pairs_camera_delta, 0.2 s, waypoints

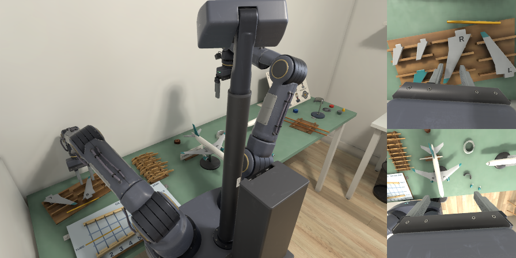R 157 -170 1124, 1 85 53, 82 -32 48, 110. L -497 236 1143, 15 93 33, -84 30 -45, 40. Base. Camera 848, -1 -85 -53

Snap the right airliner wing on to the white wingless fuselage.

R: position x=+0 y=+0 z=+0 | L: position x=+1 y=+5 z=+2 | base forward=+0 left=+0 turn_left=+0.0
